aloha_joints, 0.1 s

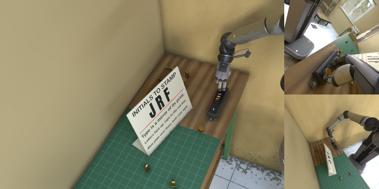R joints 55 99 82 77 147 66 54, 258 -477 49, 0 0 -100, 24 97 0, 17, tips 13 25 104, 20 55 105, 4 54 105, -8 37 47. Torso joints 830. Base. Camera 325 428 1023, 22 -64 -74, -98 -18 -13
[0.960, 1.720, 1.429, 1.349, 2.566, 1.156, 0.949, 0.20, 0.013, 0.025, 0.104, 0.020, 0.055, 0.105, 0.004, 0.054, 0.105, -0.008, 0.037, 0.047, 0.830, 0.000, 0.000, 0.000]

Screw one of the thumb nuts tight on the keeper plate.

[0.984, 1.660, 1.459, 1.292, 2.444, 1.302, 0.830, 0.24, 0.013, 0.024, 0.104, 0.020, 0.058, 0.105, 0.004, 0.056, 0.105, -0.008, 0.037, 0.047, 0.830, 0.000, 0.000, 0.000]
